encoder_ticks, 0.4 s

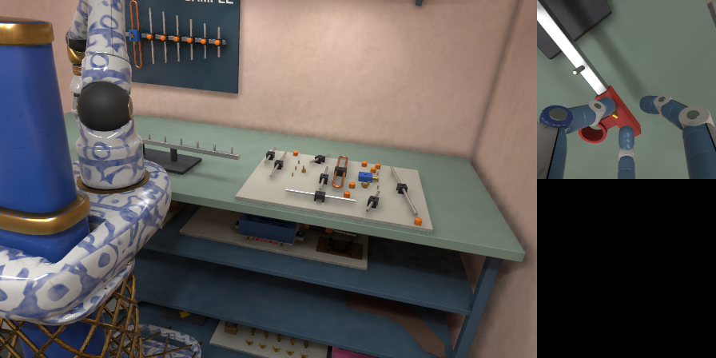R joints -23 34 27 98 -18 53 -57, 408 328 115, -1 0 -100, -40 92 0, 33, tips 0 -23 146, 22 12 147, -22 12 147. Torso joints 534. Base. Camera -657 -536 500, 89 20 -41, 25 -97 6
1786,2436,2356,3159,1844,2653,1404,33,0,-23,146,22,12,147,-22,12,147,534,0,0,2048

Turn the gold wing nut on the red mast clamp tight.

1889,2469,2475,3162,1751,2674,928,34,0,-25,147,22,12,147,-22,13,147,534,0,0,2048
